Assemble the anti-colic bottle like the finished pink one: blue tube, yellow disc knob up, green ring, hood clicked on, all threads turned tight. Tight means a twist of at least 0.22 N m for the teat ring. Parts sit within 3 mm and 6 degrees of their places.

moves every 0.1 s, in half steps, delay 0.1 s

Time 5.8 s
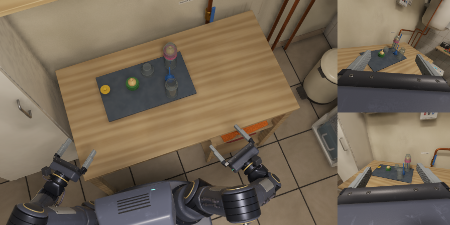C571 R541831341438507578578496563110e542761273 L410842335547509588587475457110e396763261

hold
B500497501
B500488503
B500475507
B501463510
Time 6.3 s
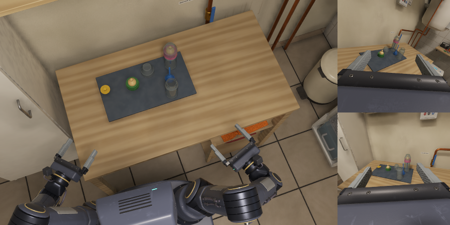C571 R543831341437507578578496563110e544761274 L412842335546509588587475457110e398763261

B501453513
B502445515
B502440517
B502435518
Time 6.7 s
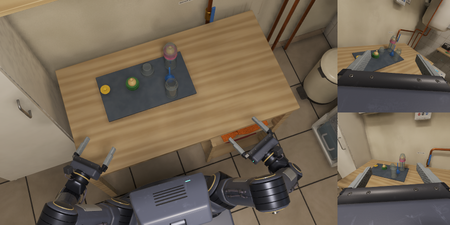C571 R561831349434507575575496566110e562761280 L430842338543509590589475461110e416763262

B501435518
B502435518
B502440516
B501446514
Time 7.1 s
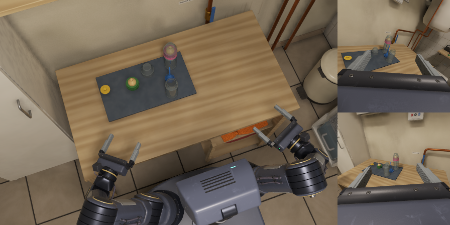C571 R584831360430507571571496570110e587761291 L453841341538509592591475466110e443763265

B501455512
B501465510
B500476507
B500489503
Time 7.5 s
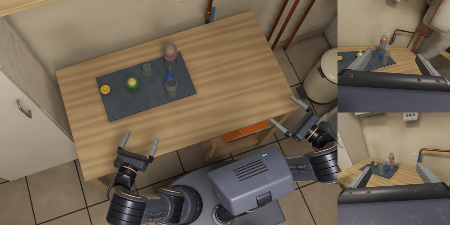C571 R598831368428507569569496572110e606761300 L468842345534510593592475469110e463763269

hold
hold
hold
hold
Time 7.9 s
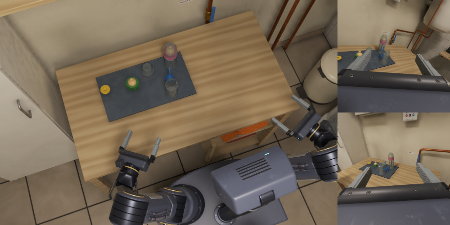C571 R599831368428507569569496573110e608761301 L469842345534509594592475469110e465763269

R500502500 L500502500
R500510500e500510500 L498510499e500510500
R500524500e499526497 L498524499e503524499
R501538498e499538497 L500538500e503538499
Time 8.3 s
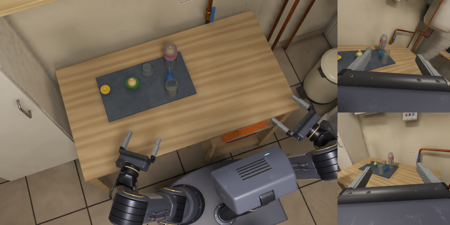C571 R599833368428507569569496573110e608762302 L469843345534509594592475469110e465764269

R501546498e504542508 L500546500e493546502
R500554500e508544520 L501554498e481550506
R500548500e506542513 L501548498e489546502
R498540499e501540503 L502540501e498540499
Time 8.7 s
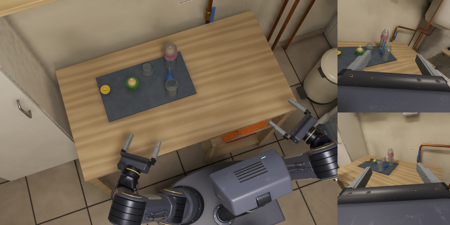C571 R599843368428507569569496572110e609771304 L469854345534509594592475469110e463773270

R501540498e500540500 L500540500e500540500
R500540500e500540500 L500540500e502540501
R500538500e498542495 L500538500e504540499
R500538500e498542495 L500538500e505540498
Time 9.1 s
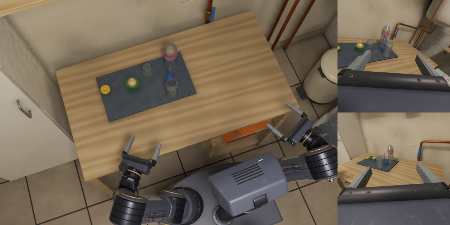C571 R599852368428507569569496573110e610779304 L469863345534509594592475469110e462782270

R501540498e500540500 L501540498e503540499
R500540500e500540500 L501540498e500540500
R500538500e498542493 L500538500e504540499
R500526500e489540475 L500526500e523534493
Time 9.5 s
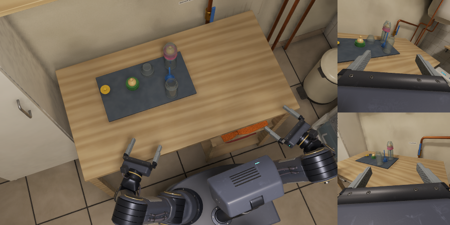C571 R599861368428507569569496573110e609788304 L469871345534509593592475469110e462791270

Re492526480 L500512500e519520494
R501502498 L501502498
hold
hold
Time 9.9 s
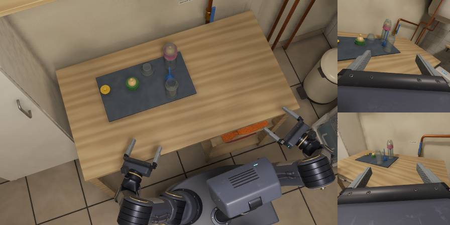C571 R599863368428507569569496573110e608794301 L469874345534509593592475469110e466795269

hold
R486496510496498501460 L500500517497504501460
R468490521490496499460 L502502539496510505460
R443480537484492499460 L504502569492520510460
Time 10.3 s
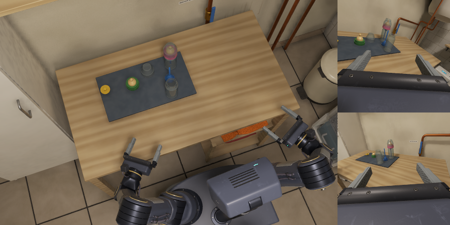C571 R597862370427509568568498573110e608793300 L469874348536511593591476467109e465795269

R424474550475490498500 L504502592489528513460
R410470560472490497500 L509502611488532515460
R405468562470492496470 L508504617490532518471e434530551
R403466566470492494500 L509504622489534520500
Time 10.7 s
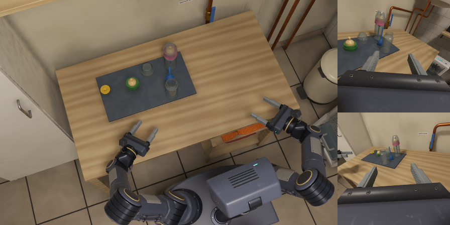C571 R580857381423522559562510577074e606795289 L471875368553522582585481450063e456798275

R403466568470492494500 L509506622491534520500
R403466566470494494500 L512508620493536521500
R404466564471494492500 L512508618493536521500
R401464566472494490500 L514510619493536521500
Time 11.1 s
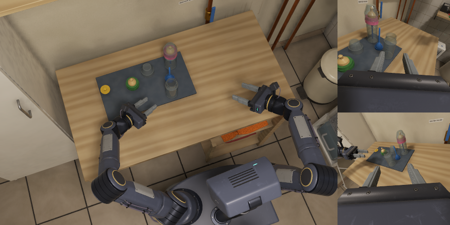C571 R559850395421538548559525577066e610795295 L473876394568535564571489430044e443807292

R401464567472494490500 L519514618495536521500
R406466565474496489500 L525520612497536520500
R406466565476498490500 L531522606499534521500
R404464564477498488500 L538528593499532521500
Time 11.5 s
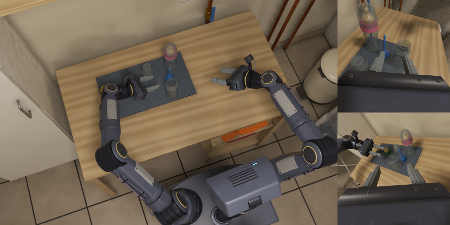C571 R538843410423553535558535573066e614795316 L477880419577548542550495414044e442820319

R408464564477498488500 L542532576500528517500
R422470554480500489500 L532526547501518511500
R434476545482500490500 L522516522501510504500
R443478537486500491500e427514566 L514508509501504503500
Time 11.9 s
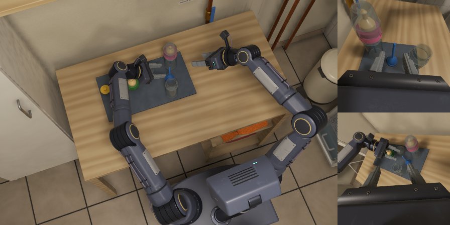C571 R520836423428565525561542567066e610800343 L485886434578557528534499406044e451835341

R454484531490500492500e419504538 L509504505
R466486518496500494500e437500518
R484490509499502497500e467500510
R497496501e488500504
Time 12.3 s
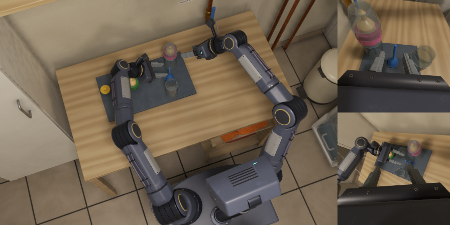C571 R511833429432570520563543565066e596801353 L486887435578557527533500406044e452836343

hold
hold
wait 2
L501498496
R501498496
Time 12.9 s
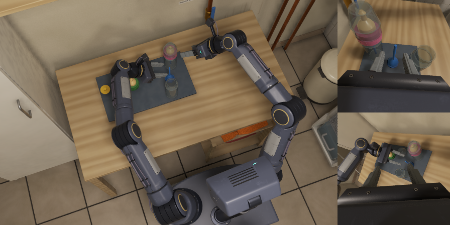C571 R511833429432570520563543564066e595801353 L486887435578557527533500406044e452836343

hold
hold
L509504499
L520512503502502501500
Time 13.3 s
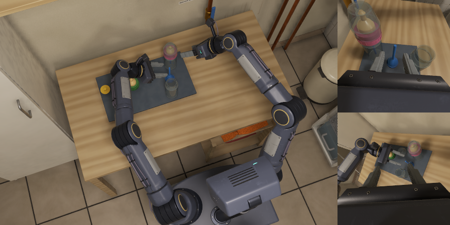C571 R511833429432570520563543564066e595801352 L486887434577557527533500406044e452836343

L532520507
L537524509
L532520507
L521514505500500500460
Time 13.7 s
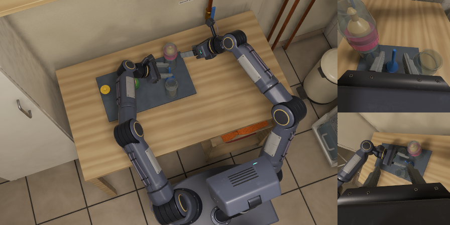C571 R511833429432570520563543564066e595801352 L493892436578557527532500405044e454837345

L510506501500500500460
L503500499500500500460
L501498498500500500461
hold
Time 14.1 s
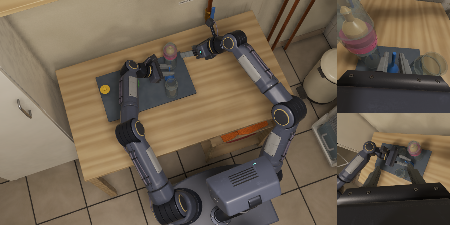C571 R511833429432570520563543564066e595801352 L495893437578557526532500405017e455838346

hold
L499496497
L499482497
L501462498
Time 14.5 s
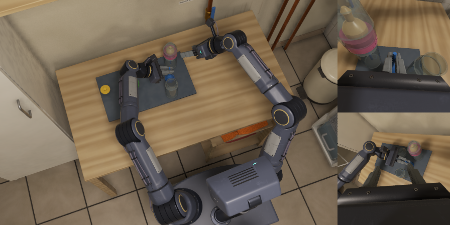C571 R511833429432570520563543564066e595801352 L495893437578557526532500405007e455838346

L501432496
L502408494498498499500
L503394492495492496500
L503392491486482491500
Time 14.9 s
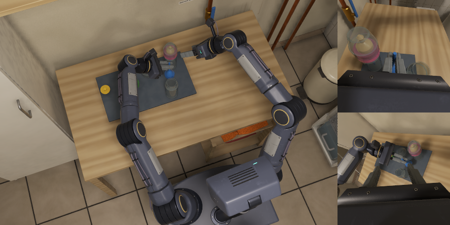C571 R511833429432570520563543564066e595801352 L495877436578557527533499406007e457833344

L503404491475468481500
L504422493464454471500
R501498498 L504434495454444461500
L503440492450438455500
